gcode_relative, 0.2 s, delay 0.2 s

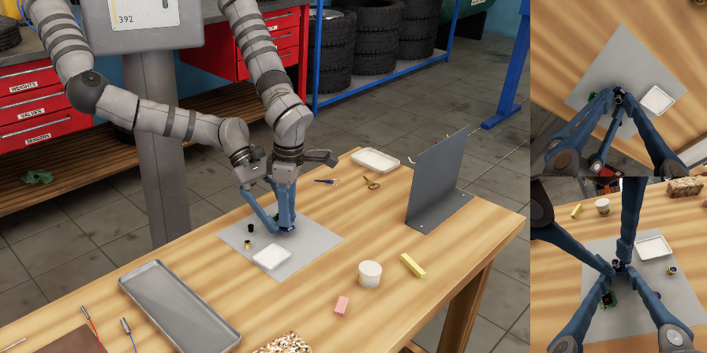R 592 209 742, 71 28 -64, 37 -93 0, 31. L 612 218 770, 0 0 -100, 82 -57 0, 20. Camera 1438 -107 1414, -81 27 -52, 32 95 0

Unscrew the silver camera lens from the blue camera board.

T1 G91 G1 X0.0 Y0.0 Z0.0 A0.0 B0.0 C0.0 S0.0
T2 G91 G1 X0.1 Y0.7 Z0.6 A0.2 B-0.1 C-23.2 S19.6
